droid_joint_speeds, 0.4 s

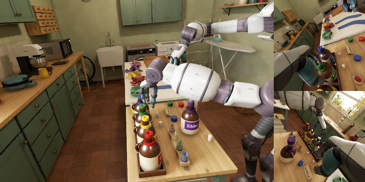R joints 84 63 -76 121 66 -61 30, 620 -200 318, 0 0 -100, 87 50 0, 41, tips 22 27 153, 34 89 155, 9 88 154. L joints 70 18 -46 66 69 -73 -35, 844 16 222, 1 0 -100, -41 91 0, 49, tips 21 -23 154, 34 -93 155, 9 -92 154. Torso joints 554. Camera 925 804 664, -2 -91 -42, -100 6 -8

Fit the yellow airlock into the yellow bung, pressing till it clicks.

[0.00, 0.01, 0.00, 0.00, 0.00, 0.01, -0.01, 0.66, 0.000, 0.000, 0.000, 0.000, 0.000, 0.000, 0.000, 0.000, 0.000, -0.44, 0.37, -0.03, 0.74, -0.41, 0.23, 0.83, 0.58, 0.000, 0.000, 0.000, 0.000, 0.000, 0.000, 0.000, 0.000, 0.000, 0.000]
